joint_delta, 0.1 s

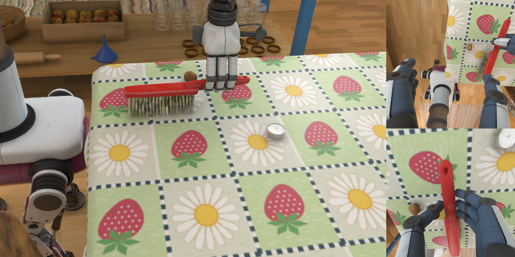R joints 113 -10 -16 78 -148 37 -113, 595 -256 69, 0 0 -100, 0 -100 0, 19, tips 0 -21 145, 23 16 147, 0 16 147, -23 17 147. L joints 119 -1 59 78 124 68 -24, 528 -56 248, 0 0 -100, 0 -100 0, 126, tips 0 76 145, 23 -74 147, 0 -74 147, -23 -74 147. Torso joints 229. Camera 395 -1027 581, 15 76 -63, 99 -16 4

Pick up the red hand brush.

R500500500500500500500494t500509497i500496499m500496499r500497499
